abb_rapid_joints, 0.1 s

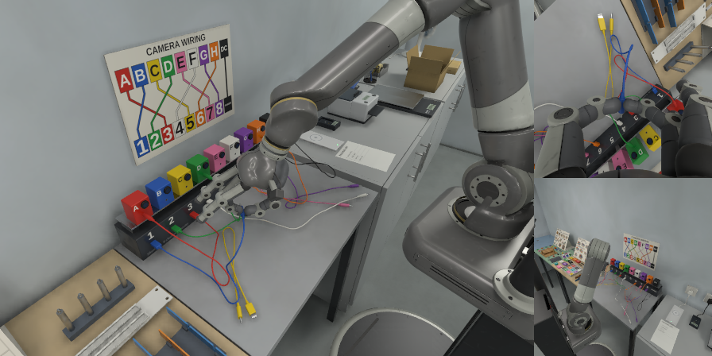R joints 9 24 62 117 -44 37 3, 442 405 1049, 22 32 -92, 43 81 39, 2, tips 0 -15 158, 30 96 176, 0 10 161, -30 96 175. Torso joints 773. Base. Camera 1 725 1558, 59 -54 -60, -67 -75 1
MoveAbsJ [8.6,23.7,62.2,117.3,-44.1,36.9,2.9], vmax, fine, tool0;
g_MoveTo 2.4;
Set_thumb [0.0,-15.2,158.3];
Set_index [30.3,96.1,175.8];
Set_middle [0.0,10.5,161.0];
Set_ring [-30.3,96.4,175.4];
Set_torso [773.0];
Set_base [0.0,0.0,0.0];

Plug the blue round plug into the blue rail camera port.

MoveAbsJ [12.9,32.9,67.6,113.4,-46.3,36.2,-10.6], vmax, fine, tool0;
g_MoveTo 0.0;
Set_thumb [0.0,1.7,147.1];
Set_index [30.3,96.0,175.9];
Set_middle [0.0,-16.9,140.8];
Set_ring [-30.3,95.2,176.2];
